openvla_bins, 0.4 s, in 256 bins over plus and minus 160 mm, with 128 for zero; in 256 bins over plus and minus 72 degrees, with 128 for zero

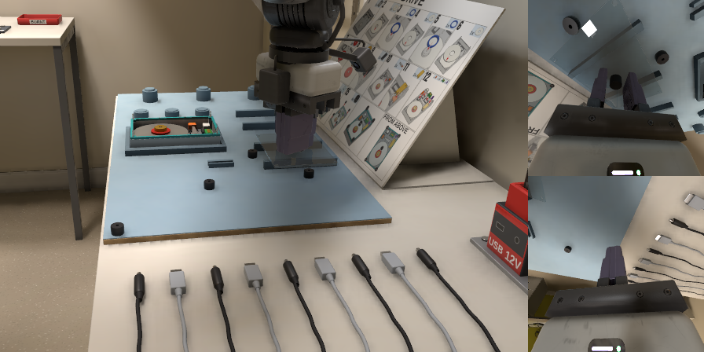R 36 -43 687, -4 92 40, 67 32 -67, 0. L 51 -61 906, -3 92 40, -84 -24 49, 28. Base. Camera 347, 3 -92 -40

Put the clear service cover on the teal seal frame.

128 128 128 128 128 128 1 128 128 128 128 128 128 0 128 128 128
